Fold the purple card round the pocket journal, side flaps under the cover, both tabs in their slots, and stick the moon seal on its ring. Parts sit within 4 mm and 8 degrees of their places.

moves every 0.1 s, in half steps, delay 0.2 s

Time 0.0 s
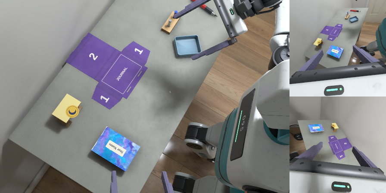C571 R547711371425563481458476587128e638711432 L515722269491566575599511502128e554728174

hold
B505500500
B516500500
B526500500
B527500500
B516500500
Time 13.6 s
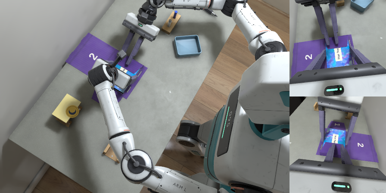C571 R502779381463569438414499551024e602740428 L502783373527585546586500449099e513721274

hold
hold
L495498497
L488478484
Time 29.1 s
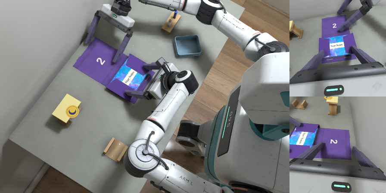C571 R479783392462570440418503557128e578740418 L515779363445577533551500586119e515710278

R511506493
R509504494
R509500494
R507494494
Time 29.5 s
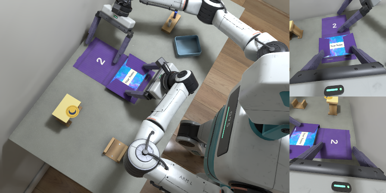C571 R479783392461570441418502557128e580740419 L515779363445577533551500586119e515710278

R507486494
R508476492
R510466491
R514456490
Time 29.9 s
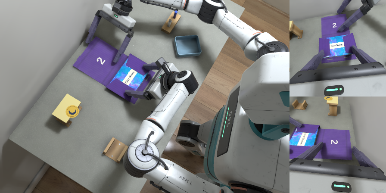C571 R480779392461571441418503558128e580739420 L515779363445577533552500586119e515710278

R519450487
R527446483
R534444477
R541448473
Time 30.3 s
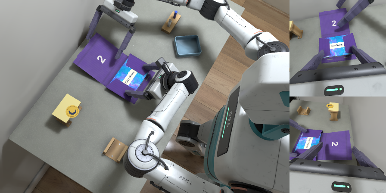C571 R482769390460571441418502558128e582735423 L515779363445577533552500586119e515710278

R544454471
R548464470
R551472471
R551482483
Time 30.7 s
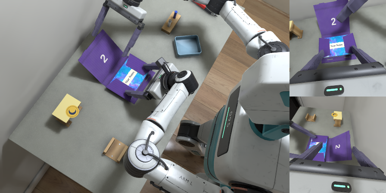C571 R491756385461571441418502557128e589732427 L515779363445577533552500586119e515710278

R554494495497496497500
R561500505497488495500
R563508511496478491500
R550532512493474487500
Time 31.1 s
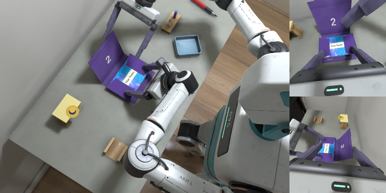C571 R502753382463571440417504555128e598731430 L515779363445577533552500586120e515710278

R535554510492476483500
R518540506495484489500
hold
R498504500
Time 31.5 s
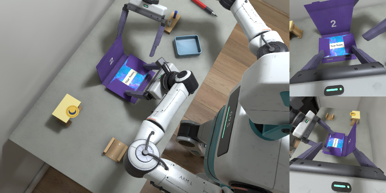C571 R512761385481570431409514539128e597733430 L515779363445577533552500586120e515710278

hold
hold
hold
R497504503
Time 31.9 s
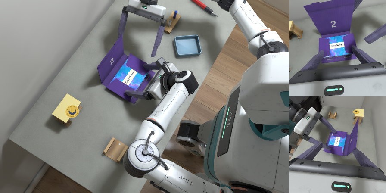C571 R512761385482570431409514539128e597733430 L515779363445577533552500586120e515710278

R495504503
hold
hold
hold
R505534505498488492500
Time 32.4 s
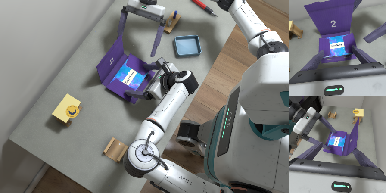C571 R512761385482570431409514539128e597733429 L515779363445577533552500586120e515710278

R510566508497478488500
R510576506496480491500
R507568502498488492500
R504552501501494496500
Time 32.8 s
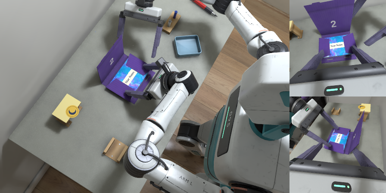C571 R514772386493569428406520528128e592737427 L515779363445577533552500586120e515710278

R504534499
R506516499
R509502496
R513494493
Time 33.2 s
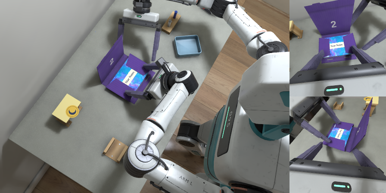C571 R514778386495570428406520526128e592739426 L515779363445577533552500586120e515710278

R517490492
R522490488499498496500
R527492485
R529498483
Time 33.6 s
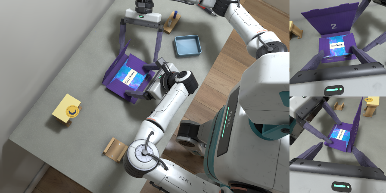C571 R517776385494570429406519527128e595738427 L515779363445577533552500585120e515710278

R527500485
R517492494499492494500
R507480502499486494500
R511466495498480492500
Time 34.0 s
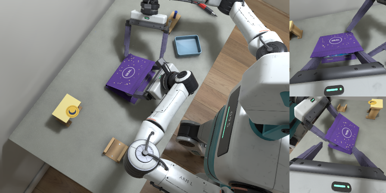C571 R521774382497570429405520524128e598737428 L515779363445577533552500585120e515710278

R524458482498476490500
R539458474499476494500
R549460471500480498500
R545464474500488498500
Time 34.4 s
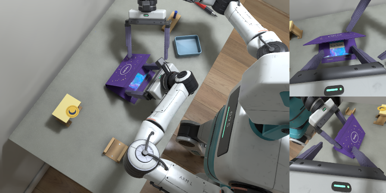C571 R527765379512569429403524508128e592735427 L515779363445577533552500585120e515710278

R536472481500494498500 L499528496
R518486489 L500514498
R503498497 L500500500
L500486502e503482503
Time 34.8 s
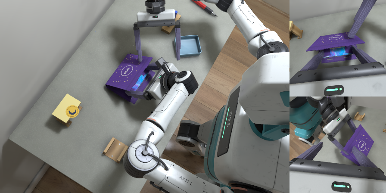C571 R535759375516569430403525502128e596733429 L515779363446578533552500585120e515710278

R500500500e500494502 L500474502500498498500e501478504
L502478500
L500488498
L500494500
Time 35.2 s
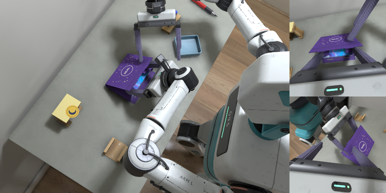C571 R535759375516569430403525502128e596733429 L515775363447579532551500586120e515707278

hold
hold
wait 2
L500502500
R502500500
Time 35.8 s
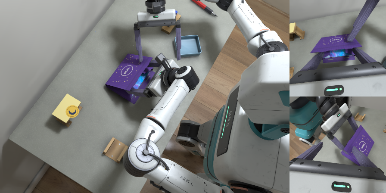C571 R535759375516569430403525502128e596733429 L515775363447579532551500586120e515706278

hold
R502500500
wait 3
L523498478487500481500
R500502500 L544494454476502463500
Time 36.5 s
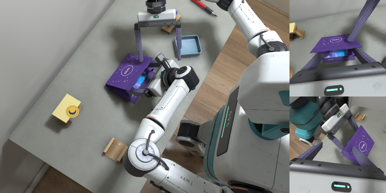C571 R535759375516569430403525502128e596732429 L516775362449580530551500586120e515706278

L533492442483514471500
L507496438492530485500
R502502500 L482498434502540500500
R503504497 L466500436508548506497
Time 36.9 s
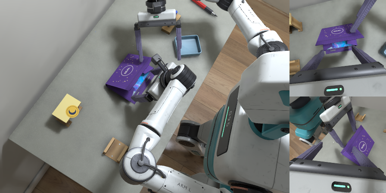C571 R535759375516569430403525502128e596733429 L521773351467591526561500579120e510705267

R505508497 L460500448510552508500
R507512496 L461500460512550507500
R511520493 L461500468512550507500
R515524492 L460500473512552505492
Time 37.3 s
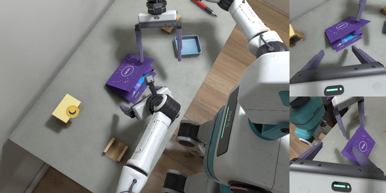C571 R536760374516569430403525502128e597733430 L513773340475586544586498551119e506708239

R515528492 L460500479514552505500e516510416
R511528493 L461500485514552505505
R511530493 L467500498514552505500
R509530496 L474500511513552501511
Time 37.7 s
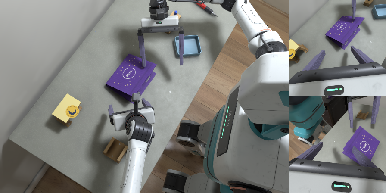C571 R539766372516569430403525502128e601735430 L504773335493580559599499514111e509711220

R507526496 L476500520510552500500
R504522499 L481500530510554500506
R502518500 L487502532510554500500
R502514500 L494502534510550500500
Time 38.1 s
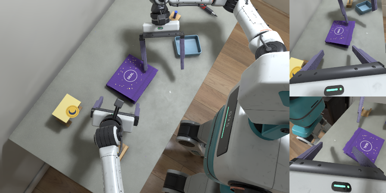C571 R541772371516569429403525502128e603736430 L499773339518575564597499474128e508719224

R500510500500500500500 L505504552508534500500
R500506500 L512508567504516499500
R500504500 L510504547
L502502516500500502500
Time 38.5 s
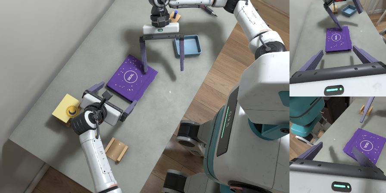C571 R541774371516569429403525502128e604737430 L500774350537570561586499449128e507725241

hold
hold
hold
hold
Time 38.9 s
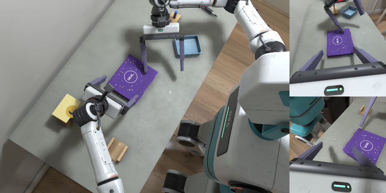C571 R541774371516569429403524502128e604737430 L500774352536571561586500449128e507725243

L514510521496502491500
L525522541490506484500
L527528543490504484500
L519526528493500489500
L513520511498500500500
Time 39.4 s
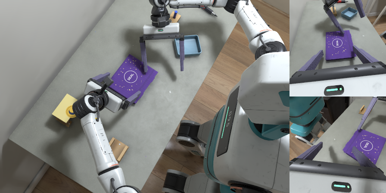C571 R541774371516569429403524502128e604737430 L505779359545570555584488447128e508727254

L509512502504500509500
L506510499509500512500
L501516498510500516500
L498522499509500518500
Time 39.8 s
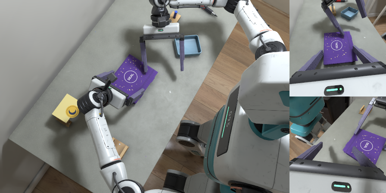C571 R541774371516569429403524502128e604737430 L507780360542570558584493447128e508728253

L494524499508500517500
L496522499502500510500
L494512501499500502485
hold
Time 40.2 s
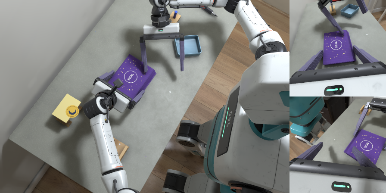C571 R541774371516569429403524502128e604737430 L507782360537570561584502446128e508730249

hold
hold
hold
R502508500
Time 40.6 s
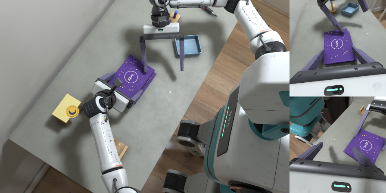C571 R541774371515569429403524502128e604737430 L506783360537571560584502446117e508730250

R502512500 L498502500500500502494
hold
R502510501
hold
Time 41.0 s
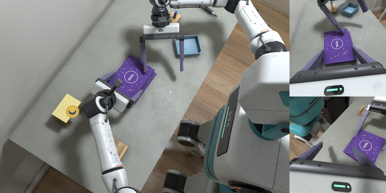C571 R540774371515569429403523502128e604737430 L506783360537571560584502446117e508730250

hold
R504512501 L498502500500500502510
R504514501
R504516501
R504518499
L500502500
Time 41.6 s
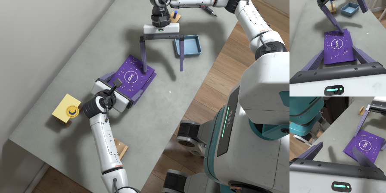C571 R540774371514569429402521502128e605737430 L506783360537571561584502446127e508730250

L500502500500500500492
R506518501
hold
hold
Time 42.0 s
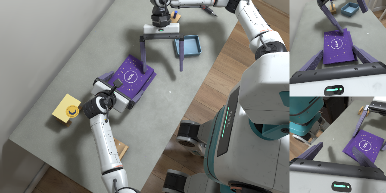C571 R540774371513569429402521502128e605737430 L506783360537571561584502446122e508730249

hold
L500502500500500500497
hold
hold
L500502500500500500508
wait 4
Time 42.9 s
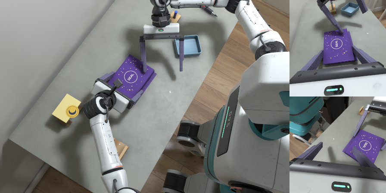C571 R540774371513569429402521502128e605737430 L506783360537570561584502446128e508730249

L499502502
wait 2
R508494500 L498478499
R507474504502500491488 L494452493500498500500
R495460512501504496500 L488436486505494497500
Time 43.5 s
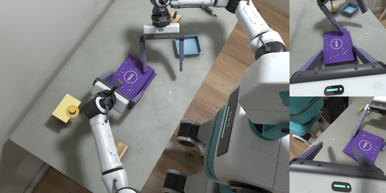C571 R541774372514569429403522502128e605736430 L506781360537570561584502446128e508729249

R480460519502512501462 L485436479510486491500e495480454
R467478518504520507500 L483446480518474481500
R458494514503526512460 L484456483526466473500
R454504513503526512500 L483464482530462470500
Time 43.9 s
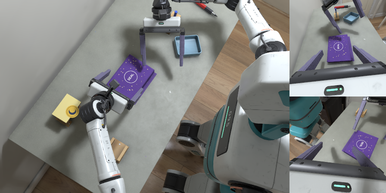C571 R537767375507571429403520511128e605733431 L503767356534563570590499457128e507726239

R452506514503526512460 L481466480529460468500
R453506512503526512460 L480468478527460467500
R453506512503526512460 L480470476527462467494
R454506513503524512463 L480474476527464467500
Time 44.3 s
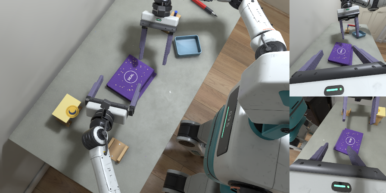C571 R525768378484572432406511533050e609733432 L498759351519536591597480487128e512734221

R454506515503524512460 L477476475526464465460
R454506515503526512500 L477478473524462463460
R458504513502524510500 L477480473524462463460
R473502507501514506500 L477484473523464461460
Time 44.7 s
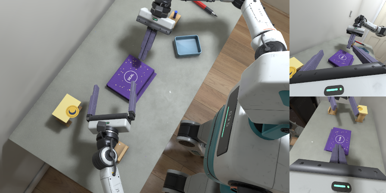C571 R516769381468571438413503549000e611732432 L494754346501517599591458506103e519740209

L474488471521464462460
L474490469519462462470
L476496469519462460500
L475498467519462460500
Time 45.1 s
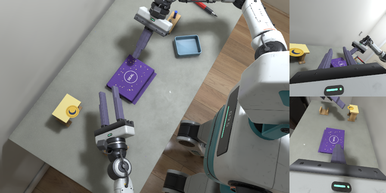C571 R513769382462571440416501554000e612733432 L488751338472503596566428522035e524742201

L475502467517462461500
L475504467515462461500e506510499
L473508465513460462500e503512503
L474514463513460460500
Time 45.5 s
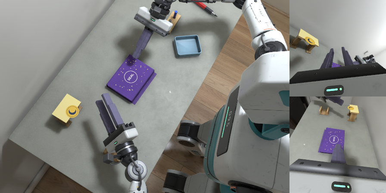C571 R513769382462571440416501554000e612733432 L483751332449504586538411526035e526742199

L476518463511460460500
L476520463509458463500
L476522463507458463500
L477524466507458461500
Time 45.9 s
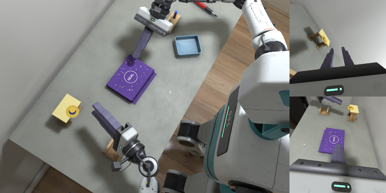C571 R513769382462571440416501554000e612733432 L477755322426518565497403523035e525745203

L477530475505460464500
L466536494503474479500
L457540509
L469528510
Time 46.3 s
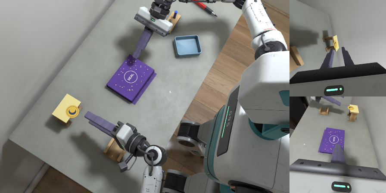C571 R513769382462571440416501554000e612733432 L470763319418533547472405516035e522749212

hold
hold
hold
L485506508500500500497
L471510515500500500496e489496515
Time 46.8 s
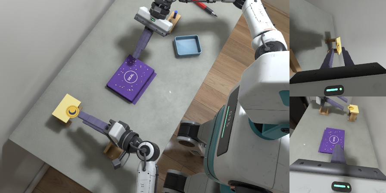C571 R513769382462571440416501554000e612733432 L468765320418532548472405516035e522750213

L466512519
L469512518
L482506511
hold
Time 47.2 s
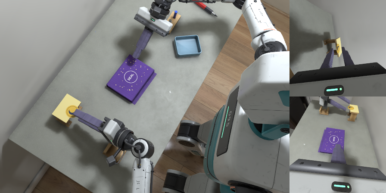C571 R513769382462571440416501554000e612733432 L461768324418532547472405516035e520750217

hold
L500502500500500500470
L500502500
hold
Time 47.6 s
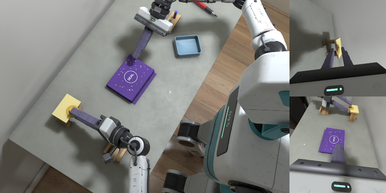C571 R513769382462571440416501554000e612733432 L460768324418532547472405516010e520750217

hold
hold
hold
L500496500495502503500
L498492500487506507500
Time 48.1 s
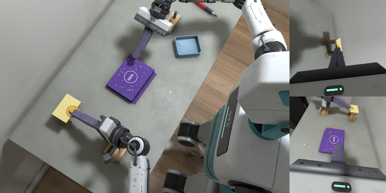C571 R513769382462571440416501554000e612733432 L460768324418532547472405516000e520750217

L499490502484508510500
L499490502484506510500
L499488502497502505500
L499488502510498498500
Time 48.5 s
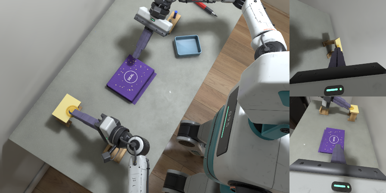C571 R513769382462571440416501554000e612733432 L460768324418534547477407527002e519748218

L499488502516496496500
L500502498515494492500
hold
L500502500
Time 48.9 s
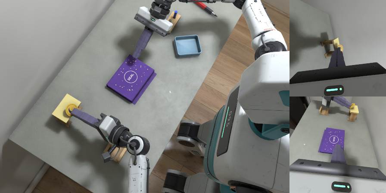C571 R513769382462571440416501554000e612733432 L460766324418532547472405516000e520749218

hold
hold
L500482500
L500462500
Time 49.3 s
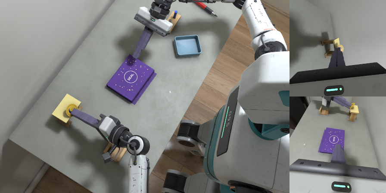C571 R513769382462571440416501554000e612733432 L460766325418532547472405516000e520749218

L500454500
L500458500
L500474498
L500492500
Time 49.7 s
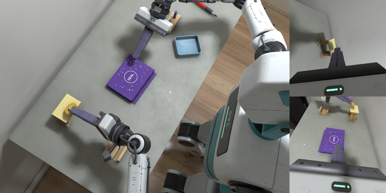C571 R513769382462571440416501554000e612733432 L460756324418532547472405516000e518746218

hold
hold
L531500527495502487500e483484533
L563500554486502475500
L574500564483502473500
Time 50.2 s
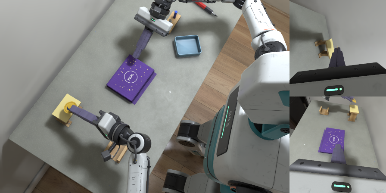C571 R513769382462571440416501554000e612733432 L463756327420536547468407518000e516744221

L573502562483502473500
L573504562483502471500
L574504564483502471500
L573506562483502473500
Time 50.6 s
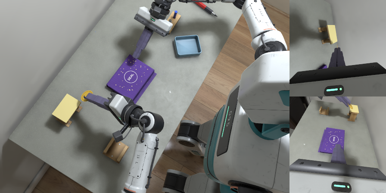C571 R513769382462571440416501554000e612733432 L477756339429555543453417529000e511740242

L573508560483502473500
L575512560485502473500
L572516558486502475500
L558530550490502484500
